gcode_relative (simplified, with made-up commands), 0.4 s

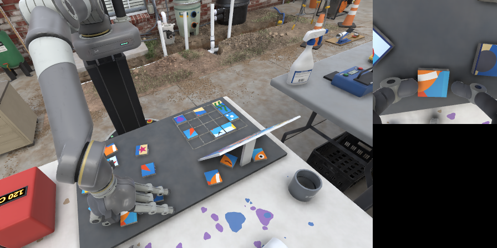R 778 -144 24, 1 4 -100, 24 97 4, 49, tips 0 -37 159, 30 122 159, 0 35 162, -30 125 157. Base. Camera 1075 -62 590, -66 30 -69, 48 87 -8

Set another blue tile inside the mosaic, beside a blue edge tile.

G91 G1 X0.0 Y0.0 Z0.0 A0.0 B0.0 C0.0 S37.4
M100 (thumb) 0.0 4.5 -2.3
M100 (index) 0.0 -1.5 1.5
M100 (middle) 0.0 -10.1 -1.6
